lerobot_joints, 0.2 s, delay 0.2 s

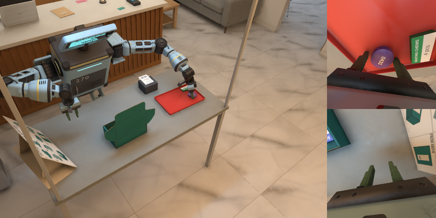R joints 149 54 -120 131 -75 77 -108, 372 -232 1004, 0 1 -100, -3 -100 -1, 40. L joints 108 77 -105 72 83 -60 -126, 479 669 839, 16 20 -97, -81 58 -2, 71. Torso joints 429. Base. Camera 1581 -467 2178, -57 44 -70, 58 81 4
{"right_j1.pos": 149.1, "right_j2.pos": 54.3, "right_j3.pos": -119.8, "right_j4.pos": 131.5, "right_j5.pos": -75.3, "right_j6.pos": 76.6, "right_j7.pos": -107.9, "right_grip.pos": 37, "left_j1.pos": 108.0, "left_j2.pos": 76.6, "left_j3.pos": -104.8, "left_j4.pos": 71.6, "left_j5.pos": 83.3, "left_j6.pos": -59.7, "left_j7.pos": -126.1, "left_grip.pos": 64, "t1.pos": 429.0, "forward.pos": 0.0, "left.pos": 0.0, "turn_left.pos": 0.0}

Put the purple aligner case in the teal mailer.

{"right_j1.pos": 149.1, "right_j2.pos": 54.3, "right_j3.pos": -119.8, "right_j4.pos": 131.5, "right_j5.pos": -75.3, "right_j6.pos": 76.6, "right_j7.pos": -107.9, "right_grip.pos": 37, "left_j1.pos": 107.9, "left_j2.pos": 76.6, "left_j3.pos": -104.8, "left_j4.pos": 71.5, "left_j5.pos": 83.3, "left_j6.pos": -59.7, "left_j7.pos": -126.2, "left_grip.pos": 57, "t1.pos": 429.0, "forward.pos": 0.0, "left.pos": 0.0, "turn_left.pos": 0.0}
